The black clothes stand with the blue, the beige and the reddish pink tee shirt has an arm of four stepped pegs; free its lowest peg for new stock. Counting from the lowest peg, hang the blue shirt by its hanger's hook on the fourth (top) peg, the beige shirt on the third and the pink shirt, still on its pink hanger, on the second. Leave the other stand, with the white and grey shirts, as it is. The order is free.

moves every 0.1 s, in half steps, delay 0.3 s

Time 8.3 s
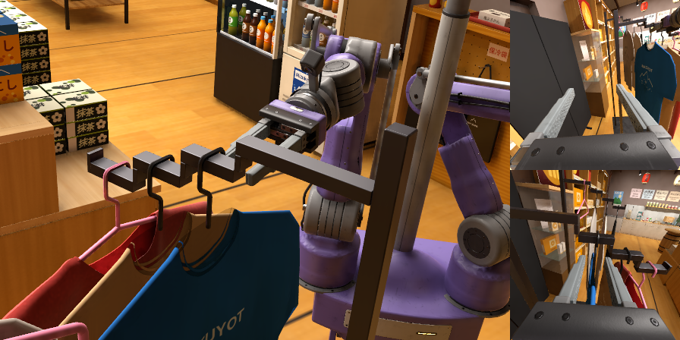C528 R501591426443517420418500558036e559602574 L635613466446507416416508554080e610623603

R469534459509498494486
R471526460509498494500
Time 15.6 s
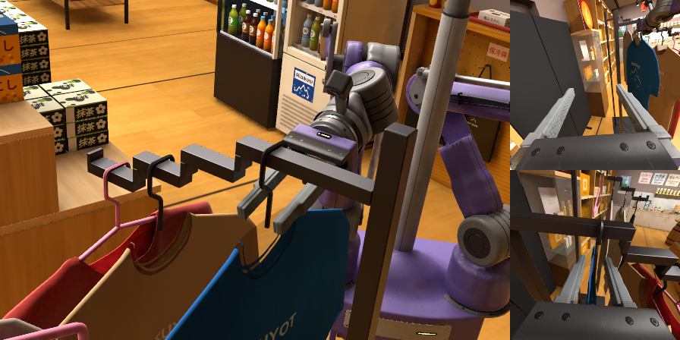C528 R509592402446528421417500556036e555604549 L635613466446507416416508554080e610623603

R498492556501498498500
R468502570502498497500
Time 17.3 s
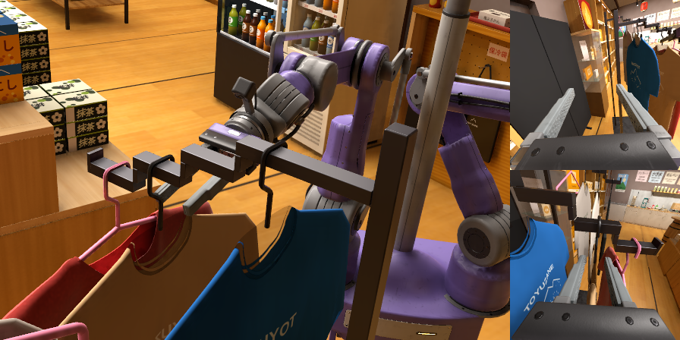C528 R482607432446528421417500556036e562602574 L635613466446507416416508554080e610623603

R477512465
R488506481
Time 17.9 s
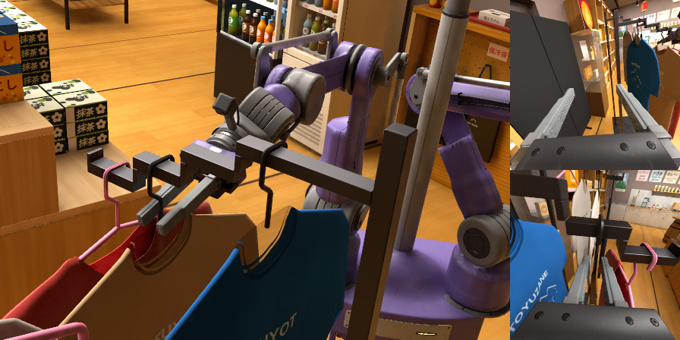C528 R476610424446528421417500556022e558602566 L635613466446507416416508554080e610623603

hold
hold
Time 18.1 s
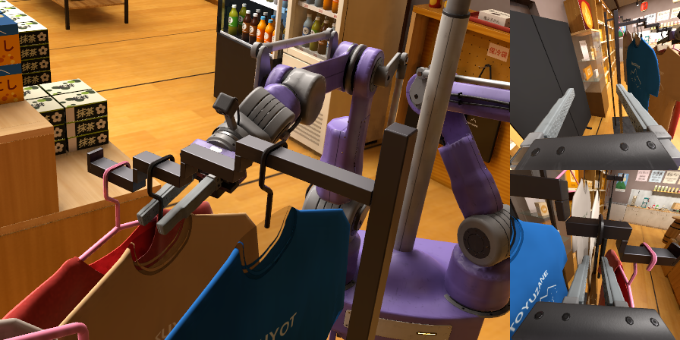C528 R477610424446528421417500556022e558602566 L635613466446507416416508554080e610623603

hold
hold
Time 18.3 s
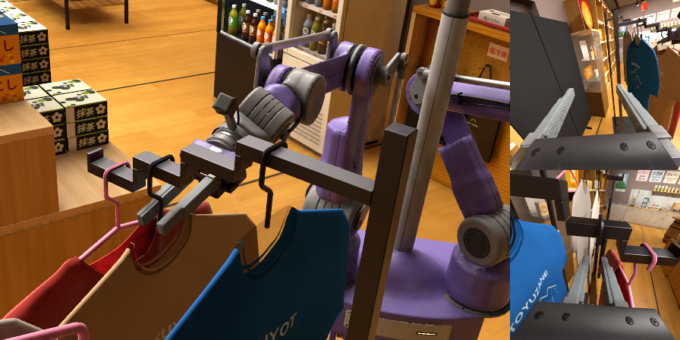C528 R476610424446528421417500556022e558602565 L635613466446507416416508554080e610623603

hold
hold
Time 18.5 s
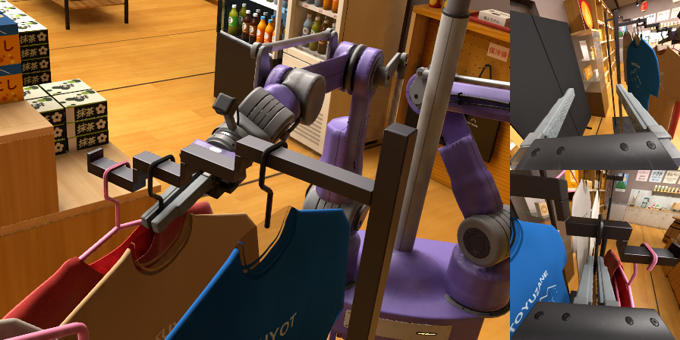C528 R476610424446528421417500556005e558602565 L635613466446507416416508554080e610623603

R502490501
R501480503
R500476500
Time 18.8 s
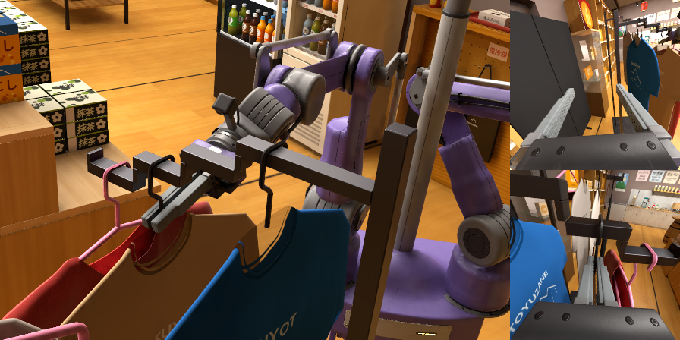C528 R476610424446528421417500556005e558602565 L635613466446507416416508554080e610623603

R498476499
R496480495499500502500
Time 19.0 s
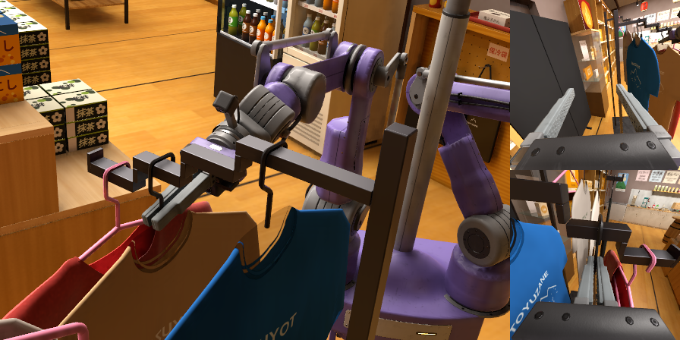C528 R477609424446528421417500556005e558602565 L635613466446507416416508554080e610623603

R494484491
R487488480
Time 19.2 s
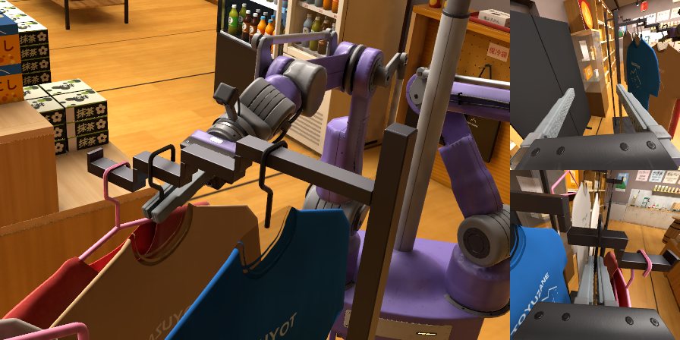C528 R477606424446528421417500556005e558602565 L635612466446507416416508554080e610623603

R480492471
R476496463
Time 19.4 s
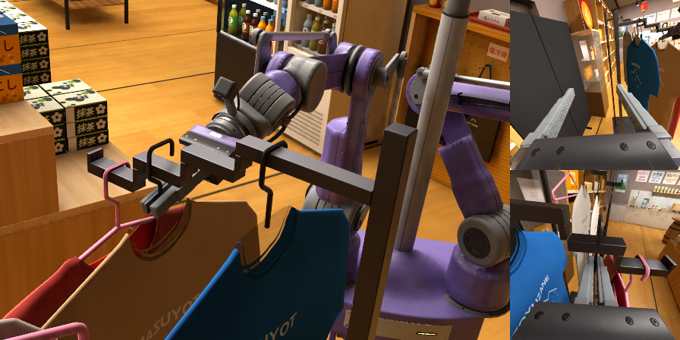C528 R476604423446527421417500556005e557602564 L635612466446507416416508554080e610623603

R476506463
R484530476
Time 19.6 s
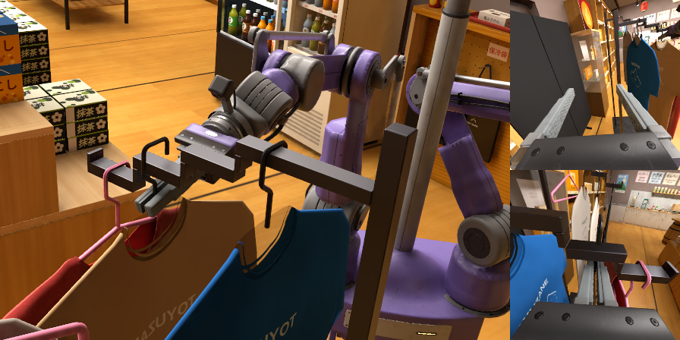C528 R474603421446528421417500556005e556602562 L635612466446507416416508554080e610623603

R494554491
R503562507
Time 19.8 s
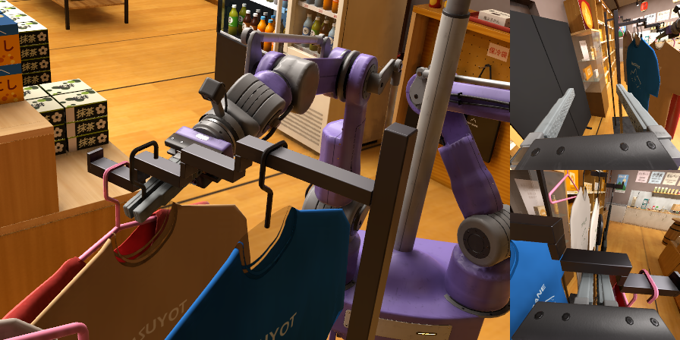C528 R471603416446527421417500556005e554603557 L635613466446507416416508554080e610623603

R511558516
R530538542
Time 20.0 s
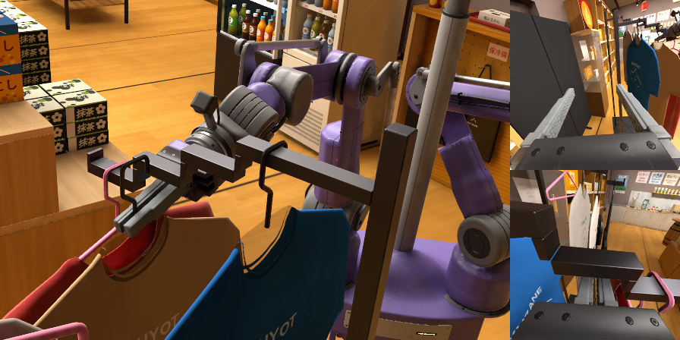C528 R470608414446527420417500556005e552603555 L635613466446507416416508554080e610623603

R547516568
R559500579
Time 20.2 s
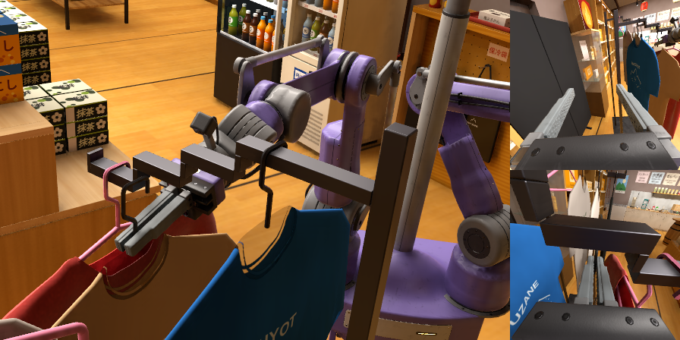C528 R470615415446527420417500556005e553603556 L635613466446507416416508554080e610623603

R561492572
R561480527
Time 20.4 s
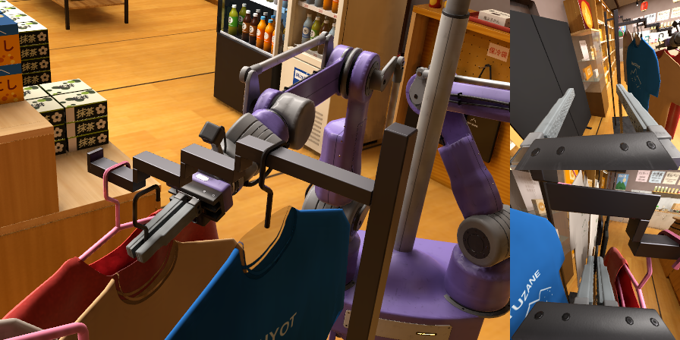C528 R474618421446527421417500556005e556602561 L635613466446507416416508554080e610623603

R563470478
R561466451
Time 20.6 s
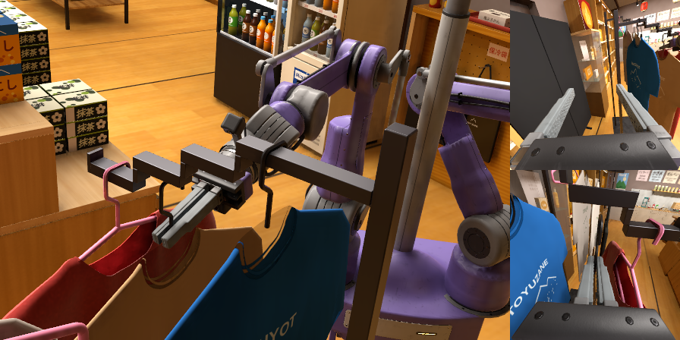C528 R481618430446528421417500556005e560602570 L635613466446507416416508554080e610623603

R552466440
R512476432
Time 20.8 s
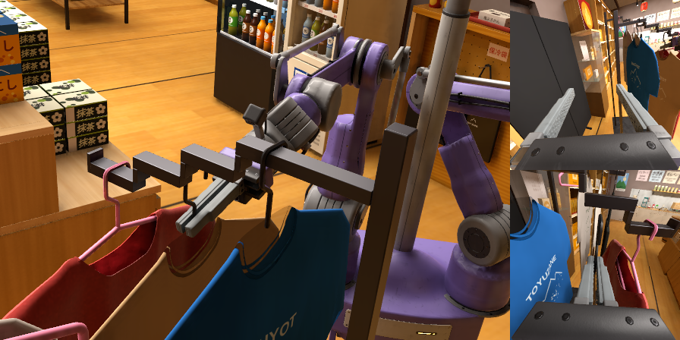C528 R488615431446528421418500557005e563602576 L635612466446507416416508554080e610623603

R472490424
R450496421
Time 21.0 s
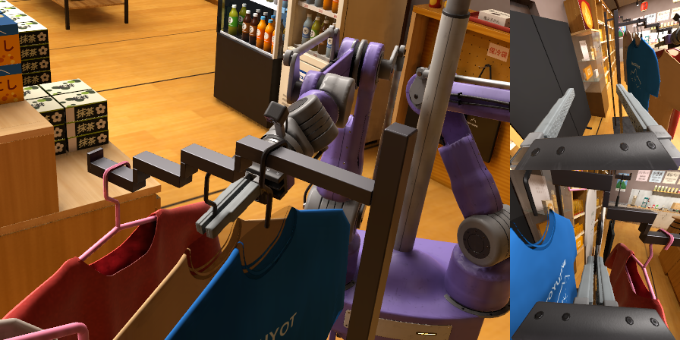C528 R494612425445528421418500557005e561602574 L635612466446507416416508554080e610623603

R451492427
R468470454
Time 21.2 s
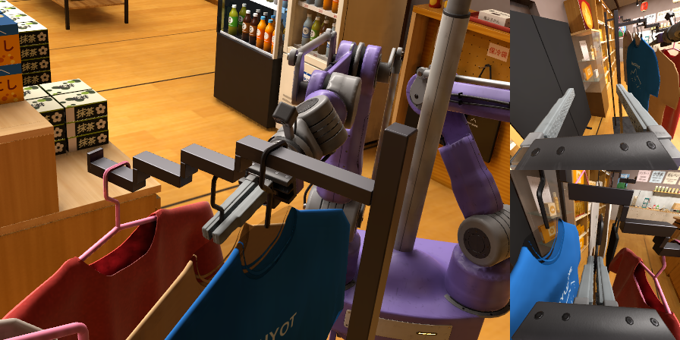C528 R493609415446527421418500557005e557602563 L635613466446507416416508554080e610623603

R486446482
R500432500
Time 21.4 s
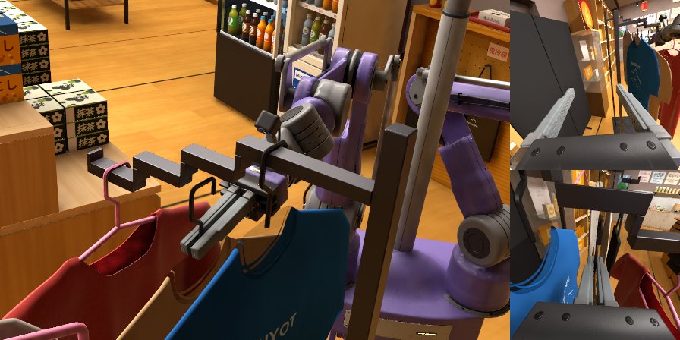C528 R488609408446527421417500556005e555603558 L635613466446507416416508554080e610623603

R503436507
R502462504
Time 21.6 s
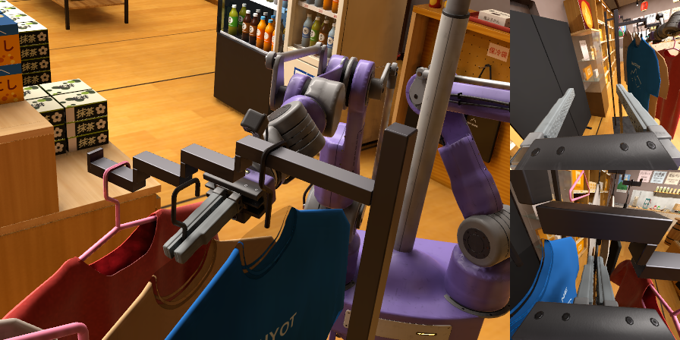C528 R485605404446528421417500556005e553604551 L635613466446507416416508554080e610623603

hold
hold
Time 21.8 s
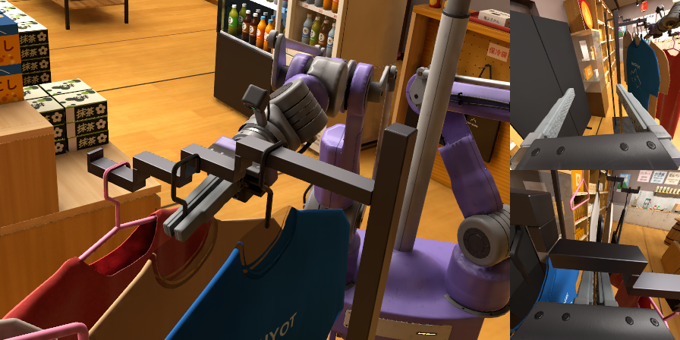C528 R486598404446528421417500556005e552605548 L635613466446507416416508554080e610623603

hold
R509496513
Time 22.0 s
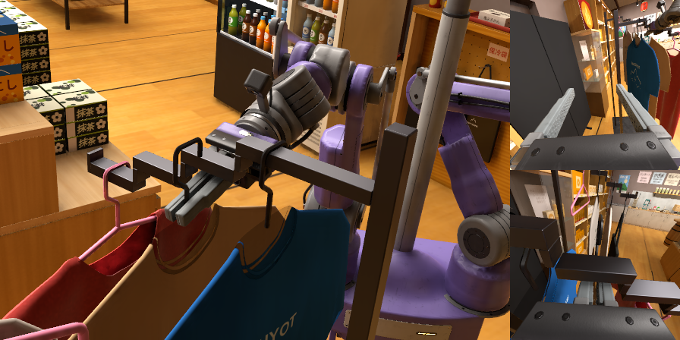C528 R486595404446527421417500556005e551605547 L635613466446507416416508554080e610623603

R515494521
R518496528
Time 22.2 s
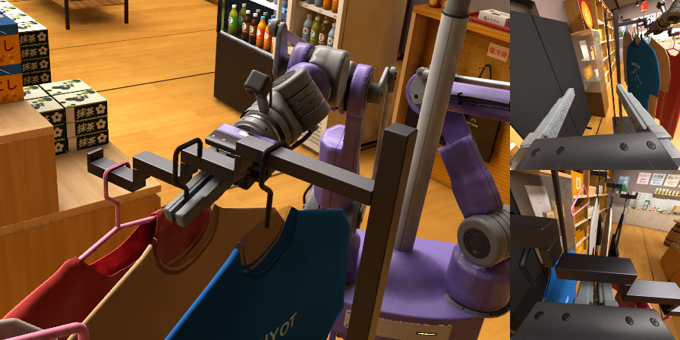C528 R486595404446527421417500556005e551605547 L635613466446507416416508554080e610623603

R520498529
R517502525
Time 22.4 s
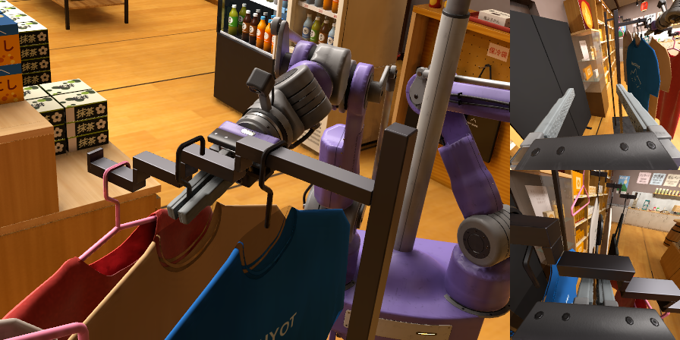C528 R487594406446527421417500556005e552605548 L635613466446507416416508554080e610623603

R513506520
R509510515
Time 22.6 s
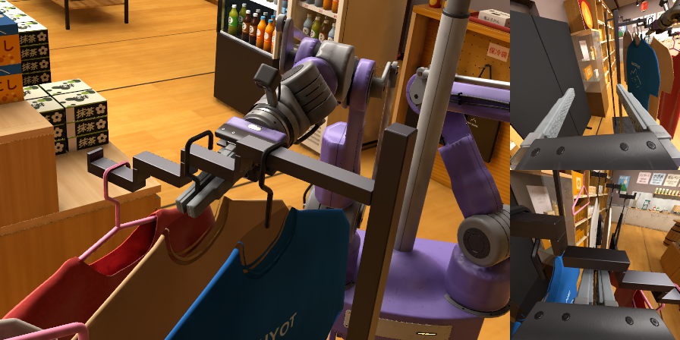C528 R489594409446527421417500556005e553604552 L635613466446507416416508554080e610623603

R508514510
R504520505
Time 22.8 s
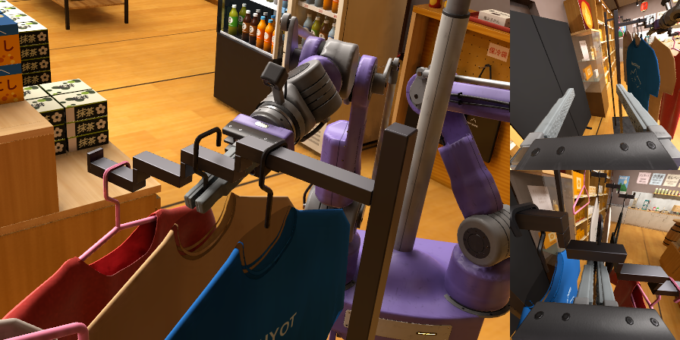C528 R491594412446527421417500556005e554603555 L635613466446507416416508554080e610623603

R501522503
R500520500
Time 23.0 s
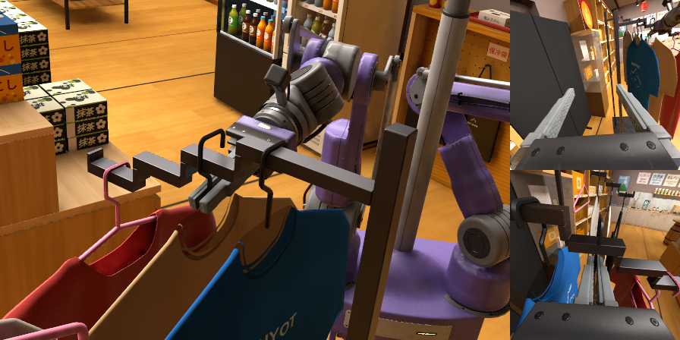C528 R492596413446527421417500556005e555603558 L635613466446507416416508554080e610623603

R500516500
R502510501
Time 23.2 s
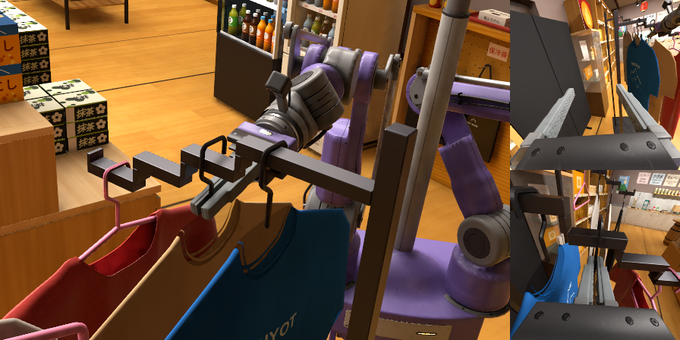C528 R492598414446527421417500556005e556602559 L635613466446507416416508554080e610623603

hold
hold
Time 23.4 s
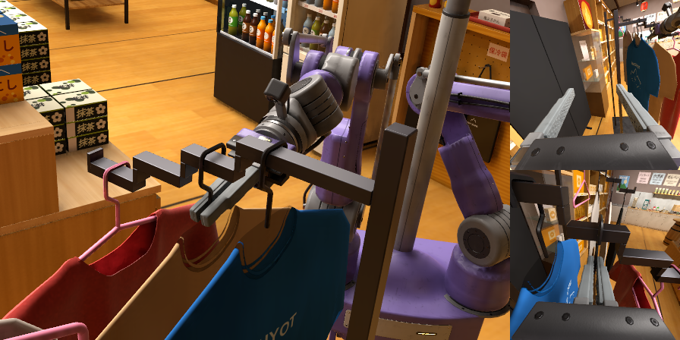C528 R492601413446527421417500556005e556602560 L635613466446507416416508554080e610623603

R500500500500500500500
hold
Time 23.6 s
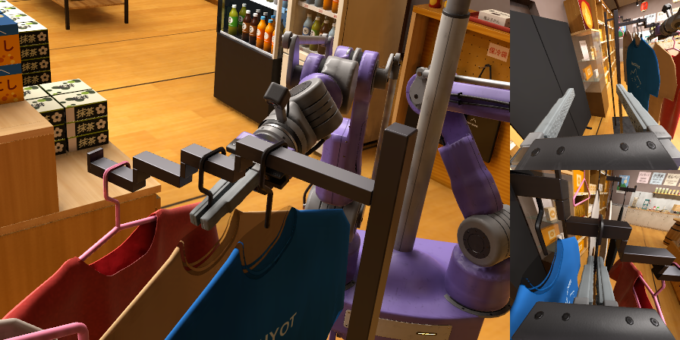C528 R492601414446527421417500556005e556602560 L635612466446507416416508554080e610623603

hold
R500500500500500500531
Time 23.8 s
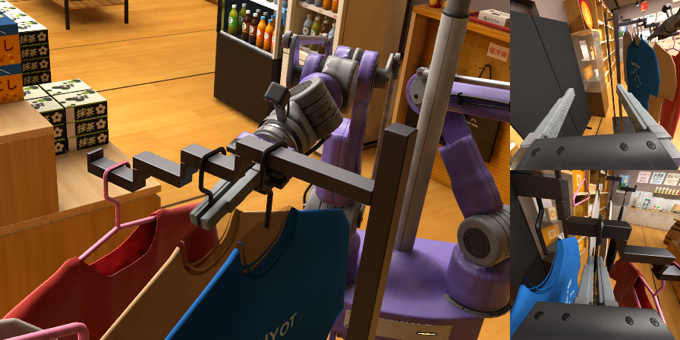C528 R492601414446527421417500556005e556602560 L635613466446507416416508554080e610623603

hold
hold
